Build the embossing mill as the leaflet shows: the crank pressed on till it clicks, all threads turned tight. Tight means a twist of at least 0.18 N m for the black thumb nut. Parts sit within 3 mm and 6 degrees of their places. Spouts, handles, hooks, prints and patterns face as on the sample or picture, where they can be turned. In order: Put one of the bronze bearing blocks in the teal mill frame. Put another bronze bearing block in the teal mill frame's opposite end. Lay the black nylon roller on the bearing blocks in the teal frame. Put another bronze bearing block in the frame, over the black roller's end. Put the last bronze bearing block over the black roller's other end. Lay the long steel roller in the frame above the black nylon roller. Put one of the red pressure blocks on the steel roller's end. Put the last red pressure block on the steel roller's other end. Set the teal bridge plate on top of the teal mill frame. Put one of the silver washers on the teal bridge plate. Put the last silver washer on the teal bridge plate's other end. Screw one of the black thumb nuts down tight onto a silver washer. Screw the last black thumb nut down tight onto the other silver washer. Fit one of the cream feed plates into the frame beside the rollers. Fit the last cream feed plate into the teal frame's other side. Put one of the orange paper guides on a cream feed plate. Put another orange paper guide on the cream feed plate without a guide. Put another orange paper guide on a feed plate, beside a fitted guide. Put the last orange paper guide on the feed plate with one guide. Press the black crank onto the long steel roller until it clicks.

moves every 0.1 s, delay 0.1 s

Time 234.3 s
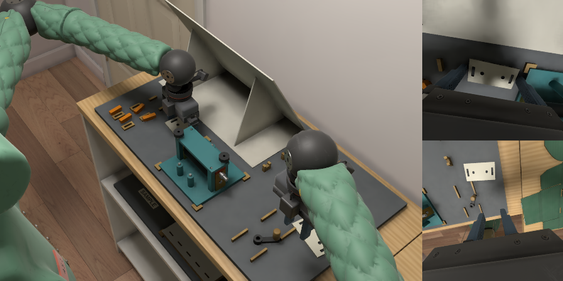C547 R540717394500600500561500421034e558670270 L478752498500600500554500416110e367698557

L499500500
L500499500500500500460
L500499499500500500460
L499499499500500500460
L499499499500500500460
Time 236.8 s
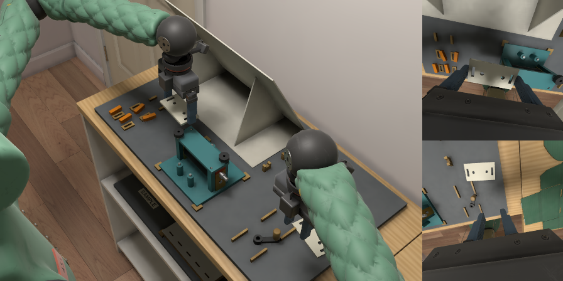C547 R540717394500600500561500421034e558669270 L479721483497600499556500417099e376685556

L536497470498498502500e555495491
L546499481498498502500e555497489
R499499500 L547504489498497502500
L538517495498498502500
L524530497499498501500
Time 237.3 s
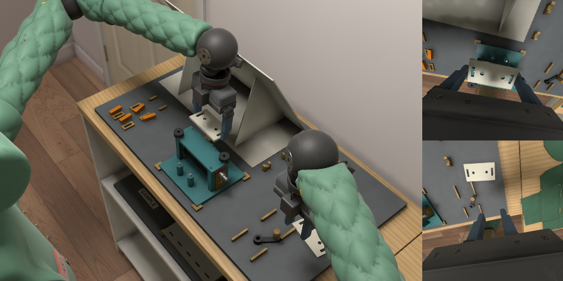C547 R541717394500600500561500421034e558669270 L500722471492600495560500420099e403681551

L510535498
L499532498
L494524497
L493516496
L495506497
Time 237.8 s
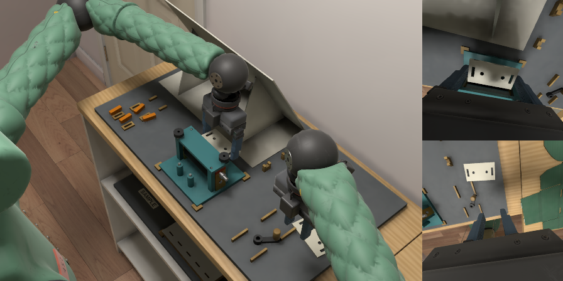C547 R540717394500600500561500421034e558669270 L503738470492599494561500421099e409689550

L497501499
hold
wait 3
L498499501
hold
hold
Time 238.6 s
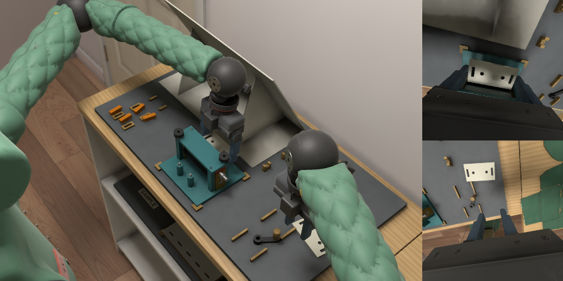C547 R541717394500600500561500421034e558669270 L502739469492599494561500421099e408690551

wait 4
L499499500
L499501500
L498502499499500500500
hold
L498500499
L498500500
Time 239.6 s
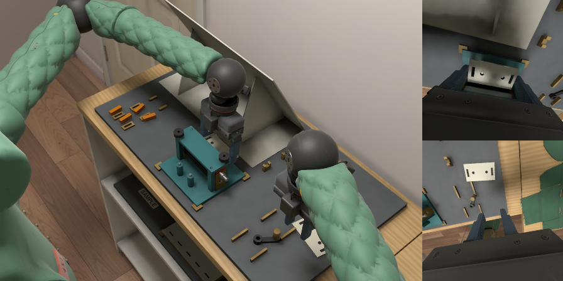C547 R541717394500600500561500421034e558669270 L502740469492599493561500421099e408691551

L498500500501500498500
L498500500503500495500
L499500500505500494500e498497501
L499501500505500495500
L499501500503500496500
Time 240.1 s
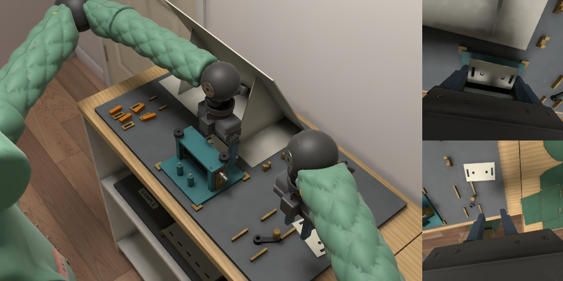C547 R540717394500600500561500421034e558669270 L502741469498600498561500421099e407690551

hold
hold
hold
L499499501500500500510
hold
hold
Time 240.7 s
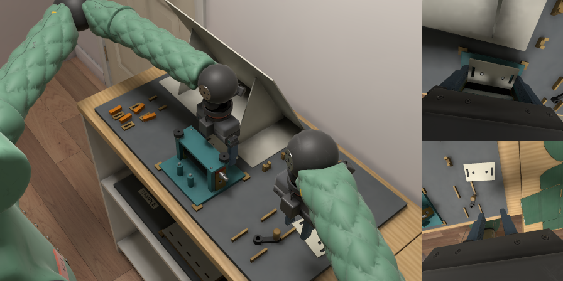C547 R541717394500600500561500421034e558669270 L502741469500600500561500421101e406690551

hold
hold
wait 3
R503506506500502500500 L498489500
R508516512500503500540 L497478501
R514527518500505500540 L491469508
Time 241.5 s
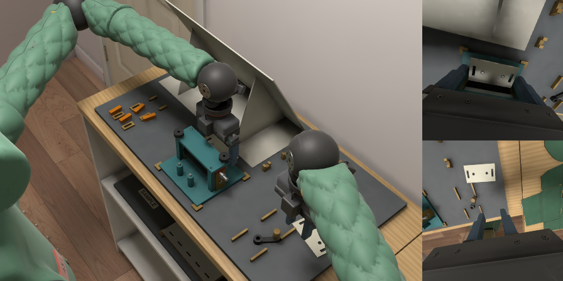C547 R542719396500600500559500420034e559670271 L502738469500600500561500421109e406689551

R519534522501507500540e511511523 L482466516
R521539526500508500540e513512527 L471471525
R521539527500508499532e513513530 L463481532
R518538525500507499500e512514528 L458488537
R515531519501506499500e509513522 L458489536
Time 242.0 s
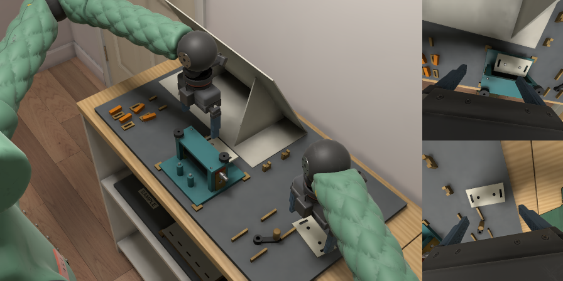C547 R552739408500600499549500413110e564675282 L489726481500600500561500421109e391684554

R510523512501504499500 L459489536
R506517506501503500500 L459489536
R502508502 L459490535e447505499
L459489535e447505497
L459489536e447506495
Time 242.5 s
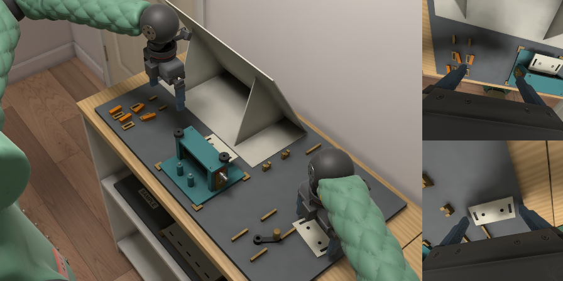C547 R556749413500600500544500410110e567680287 L468721500501600500561499421109e360687556

L459489537
L460489536
L462490533
L467492529
L472495524
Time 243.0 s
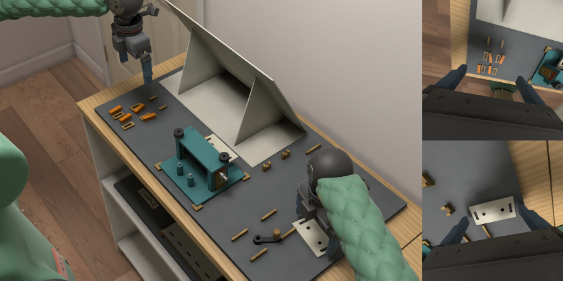C547 R556748413500600500544500410110e567680287 L447716519501600499561499421109e331691551

R500499499 L481499516
L488503509
L494502504
L498500500
hold
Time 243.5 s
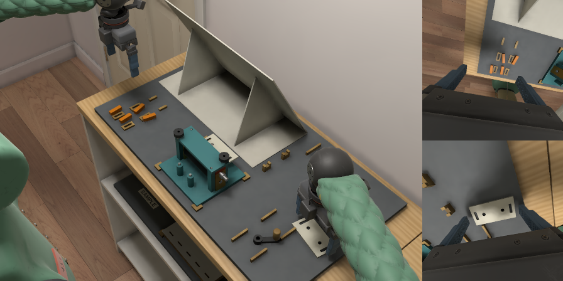C547 R556748413500600500544500410110e567680288 L440717525500600500561499421109e320693548

hold
hold
hold
L501498497
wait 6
R500503498500499500500
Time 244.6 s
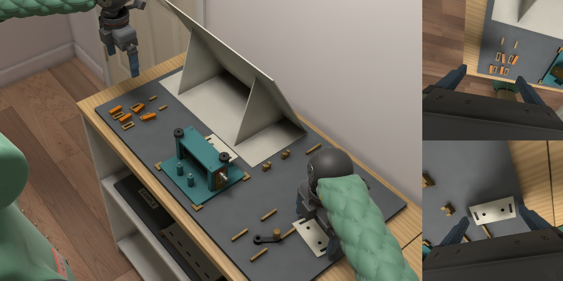C547 R556748413500600500544500410110e567680288 L440716525500600500561500421109e320693548

R500508498500498500500
R500509498500498500500
R500507498
R499504498
R499502499
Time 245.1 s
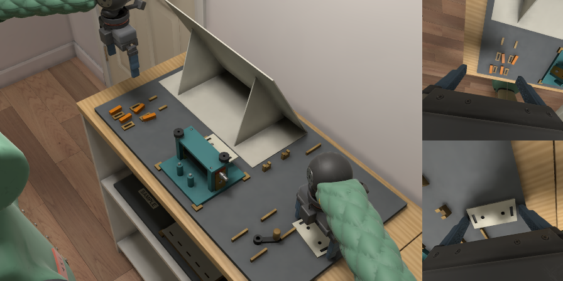C547 R556752413500600500546500411110e567681288 L440716525500600500561500421109e320693548

hold
hold
R500499499500500500460
R500499498500500500460
R500499498500500500460
R500499499500500500490
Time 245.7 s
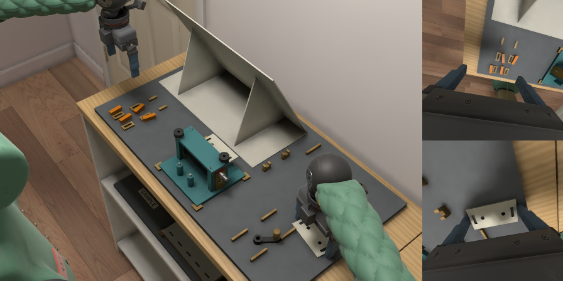C547 R556753413500600500546500411100e567682288 L440716525500600500561500421109e320693548

R499499499500500500490
R499499499500500500490
hold
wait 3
R498489499
R495478500e500491505
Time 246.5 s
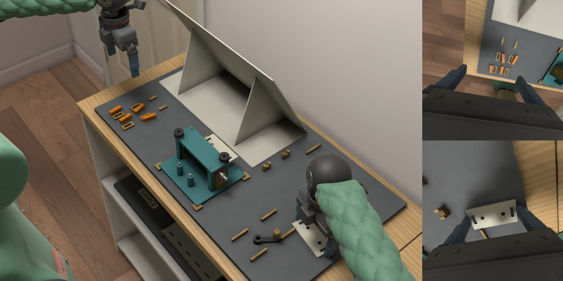C547 R556752413500600500546500411099e567682288 L440716525500600500561500421109e320693548

R483470504501498499500e499483509
R470467507501497499500e500483514
R459471511501497498500e502486520
R452477514501497499500e503485526
R448482514501497499500
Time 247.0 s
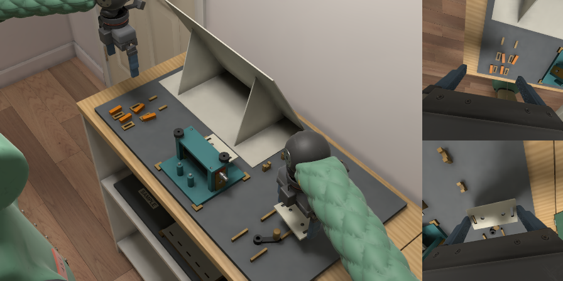C547 R539737418502600501549500413099e567672295 L440716525500600500561500421109e320693548

R450482514501497499500
R448481514501496499500
R448482514501496499500e500482538
R448482514502496498500e498480540
R449482515502496498500e497480542
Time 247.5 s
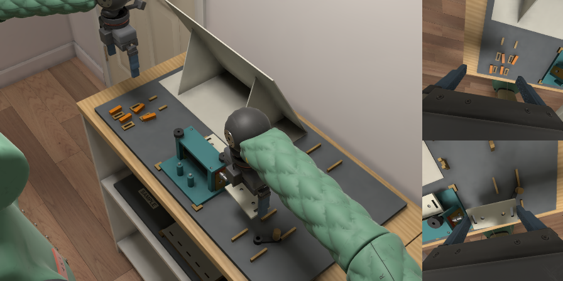C547 R515729425505600503554500416099e567665308 L440717525500600500561500421109e320693548

R448484514501496499500e496482545
R449490514501497499500e495484547
R461512512501497499500e498498543
R475532513501497499500e502512539
R480531523e500514546
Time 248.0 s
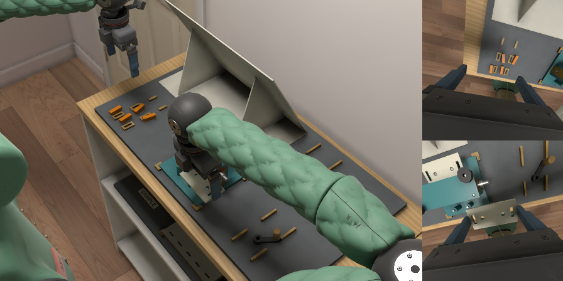C547 R492728433508600505559499420099e564655330 L440716525500600500561499421109e320693548

R477517535501498500500e494506555
R477507539
R482505534
R490506525
R497506516
